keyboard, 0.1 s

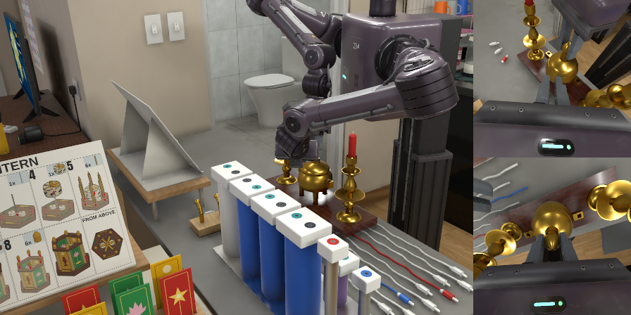R 210 542 1282, 0 100 0, -25 0 97, 27. L 152 521 1189, 19 59 78, 97 0 -24, 8. Base. Camera 733, -2 39 92, 100 5 0

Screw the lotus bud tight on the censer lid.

R> x6 L> d8 f2 w1 i1 e2 x3
